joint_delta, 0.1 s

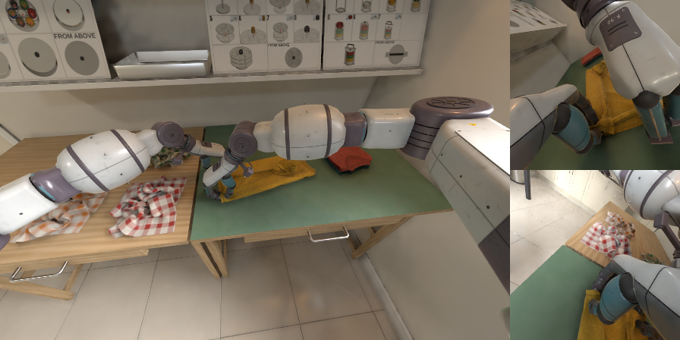R joints -65 145 81 108 88 -50 -14, 624 46 801, -1 -12 -99, 7 99 -12, 9, tips 22 48 150, 30 75 153, 6 79 153. L joints 97 43 -74 95 92 -52 -31, 755 61 800, 3 -9 -100, -28 96 -10, 8, tips 23 -48 150, 30 -75 152, 6 -77 152. Torso joints 370. Base. Head -9 46. Camera 235 -12 1321, 69 -10 -72, -15 -99 0

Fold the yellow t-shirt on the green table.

R499498499500501500498491t500504499i500495499m500496500 L499495499495498500500492t500496499i500504500m500503500 B500500500 E499500
